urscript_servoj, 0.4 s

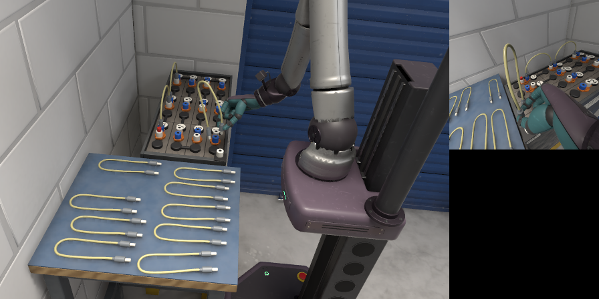R joints 63 27 -10 134 91 55 -92, 327 -213 134, 44 57 -70, 74 -67 -8, 3, tips 15 35 124, 16 59 125, 6 45 63, -10 43 56, -22 42 51. Torso joints 717. Base. Camera 331 764 792, -1 -79 -61, -99 -5 9
servoj([1.1060, 0.4693, -0.1668, 2.3353, 1.5807, 0.9541, -1.6001])
rq_move(248)
set_thumb([0.015, 0.035, 0.124])
set_index([0.016, 0.059, 0.125])
set_middle([0.006, 0.045, 0.063])
set_ring([-0.010, 0.043, 0.056])
set_little([-0.022, 0.042, 0.051])
set_torso([0.717])
set_base([0.000, 0.000, 0.0000])

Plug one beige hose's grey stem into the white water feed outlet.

servoj([1.1830, 0.7290, -0.1288, 2.3115, 1.7510, 1.0657, -1.9240])
rq_move(255)
set_thumb([0.015, 0.047, 0.121])
set_index([0.018, 0.046, 0.120])
set_ring([-0.010, 0.043, 0.055])
